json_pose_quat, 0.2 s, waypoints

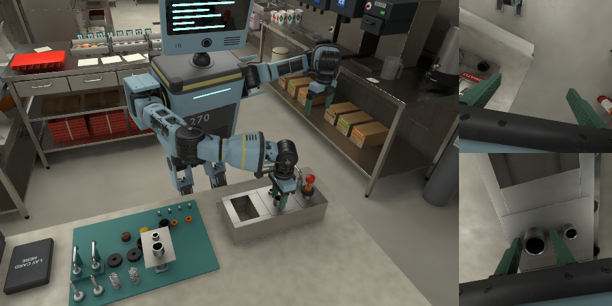R 547 23 123, 0 0 -100, -98 22 0, 47. L 342 383 297, 0 0 -100, 0 100 0, 110. Base. Camera 1089 -547 906, -67 44 -60, 54 84 2
{"right": {"position": [0.547, 0.023, 0.123], "rotation": [0.001, -0.624, 0.781, 0.000], "gripper": 0.047}, "left": {"position": [0.342, 0.383, 0.297], "rotation": [0.001, 0.001, -1.000, 0.000], "gripper": 0.110}, "base": [0.000, 0.000, 0.000]}

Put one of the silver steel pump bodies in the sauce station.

{"right": {"position": [0.546, 0.023, 0.123], "rotation": [-0.001, -0.624, 0.782, 0.001], "gripper": 0.053}, "left": {"position": [0.342, 0.383, 0.296]}}
